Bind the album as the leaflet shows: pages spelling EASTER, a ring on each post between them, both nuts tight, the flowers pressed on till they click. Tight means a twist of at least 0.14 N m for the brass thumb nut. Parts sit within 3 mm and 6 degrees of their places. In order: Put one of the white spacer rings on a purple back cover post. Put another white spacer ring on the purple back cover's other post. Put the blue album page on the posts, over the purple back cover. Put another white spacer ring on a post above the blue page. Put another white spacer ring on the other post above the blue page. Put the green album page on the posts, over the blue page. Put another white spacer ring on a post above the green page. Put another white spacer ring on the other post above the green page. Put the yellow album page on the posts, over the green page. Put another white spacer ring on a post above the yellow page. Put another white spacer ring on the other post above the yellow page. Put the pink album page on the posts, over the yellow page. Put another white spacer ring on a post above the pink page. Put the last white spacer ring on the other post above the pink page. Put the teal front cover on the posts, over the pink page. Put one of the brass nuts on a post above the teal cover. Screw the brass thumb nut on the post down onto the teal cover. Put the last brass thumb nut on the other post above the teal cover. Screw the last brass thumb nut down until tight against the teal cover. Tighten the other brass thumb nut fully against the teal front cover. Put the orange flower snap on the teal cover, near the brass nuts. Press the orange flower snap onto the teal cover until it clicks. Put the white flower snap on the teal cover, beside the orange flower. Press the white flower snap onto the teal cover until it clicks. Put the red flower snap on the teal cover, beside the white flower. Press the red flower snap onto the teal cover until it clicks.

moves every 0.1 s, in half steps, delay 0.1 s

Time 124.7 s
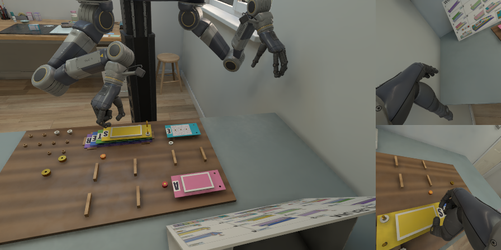C538 R446609381512599492449500414014t518527606i518567607m507544574r490540566l479539559e384590414 L587571435503600497444504583096t515512623i521394624m504394625r487393622l472396602e571586499

R403500504500520500500e436500565
R401498505500520502500e441498568
R401500505500522502500e446496573
R403504504500522500500e451494578
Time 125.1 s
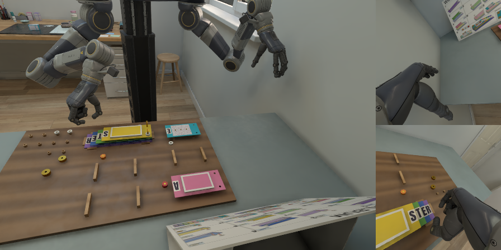C538 R422610382511599490435500424014t518527606i518567607m507544574r490540566l479539559e367589433 L587571435503600497444504583096t515512623i521394624m504394625r487393622l472396602e571586499

R409512505500520500500e458494581
R429526505500514500500
R453536502500508502500
R478532501e489494527
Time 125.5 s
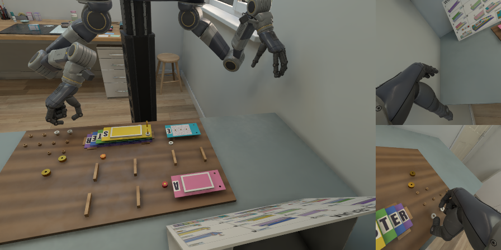C538 R407614382510599489427500431014t518527606i518567607m507544574r490540566l479539559e361589447 L587571435503600497444504583096t515512623i521394624m504394625r487393622l472396602e571586499

R494522501e490488508
R498510502e494492501
Re498498498
hold
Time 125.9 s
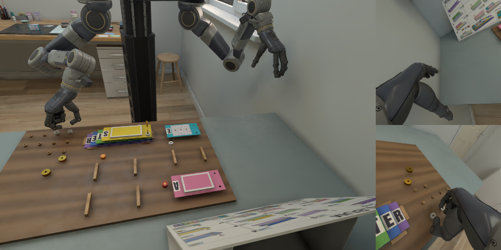C538 R405618382509599490427499432014t518527606i518567607m507544574r490540566l479539559e359587451 L587571435503600497444504583096t515512623i521394624m504394625r487393622l472396602e571585499

hold
R504512499500502498500e494490493
R506526499e489480486
R504528499e487480488
R500522502e491484494
